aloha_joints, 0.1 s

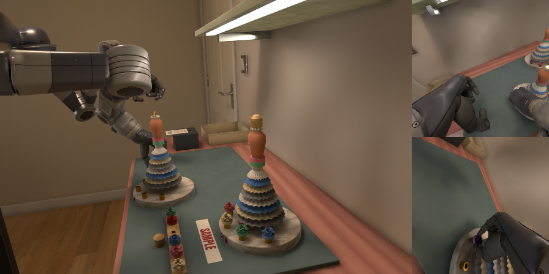R joints -13 84 -114 88 45 -84 88, 415 90 904, 11 -32 -94, 94 34 0, 11, tips 15 28 124, 16 63 125, 6 45 62, -10 43 56, -22 41 51. L joints 75 57 -56 125 70 -93 38, 409 235 1101, 0 -34 -94, -100 0 0, 22, tips 17 -21 107, 17 -72 108, 6 -44 74, -10 -40 66, -21 -39 60. Torso joints 630. Base. Camera 422 -805 1245, 16 95 -27, 98 -19 -7
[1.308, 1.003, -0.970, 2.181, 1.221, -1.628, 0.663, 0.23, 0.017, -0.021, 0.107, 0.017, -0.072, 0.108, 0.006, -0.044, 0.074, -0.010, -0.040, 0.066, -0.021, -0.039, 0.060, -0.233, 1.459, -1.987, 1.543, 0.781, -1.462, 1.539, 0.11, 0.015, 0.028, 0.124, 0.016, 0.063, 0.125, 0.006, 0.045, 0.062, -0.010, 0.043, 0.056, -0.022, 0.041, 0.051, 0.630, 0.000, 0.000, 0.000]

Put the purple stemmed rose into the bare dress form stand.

[1.308, 1.003, -0.970, 2.181, 1.221, -1.628, 0.663, 0.23, 0.016, -0.021, 0.107, 0.016, -0.073, 0.108, 0.006, -0.044, 0.074, -0.010, -0.040, 0.066, -0.021, -0.039, 0.060, -0.235, 1.444, -1.996, 1.536, 0.767, -1.456, 1.546, 0.00, 0.016, 0.036, 0.122, 0.016, 0.057, 0.123, 0.006, 0.046, 0.062, -0.011, 0.043, 0.056, -0.021, 0.041, 0.051, 0.630, 0.000, 0.000, 0.000]
